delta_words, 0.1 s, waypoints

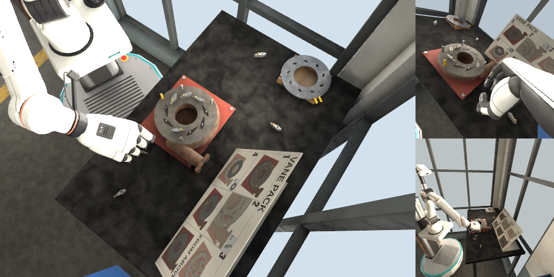R -222 810 274, 7 99 13, 97 -3 -25, 9, tips 24 45 155, 25 88 157, 9 62 105, -14 57 94, -30 55 84. Base. Camera 881, 0 95 32, 100 0 0

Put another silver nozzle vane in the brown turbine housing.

R left 41 down 28 near 51 tipaway 4 ccw 14 tipright 2 open 1t500500500i500500500m500500500r500500499l500500500 B500500500
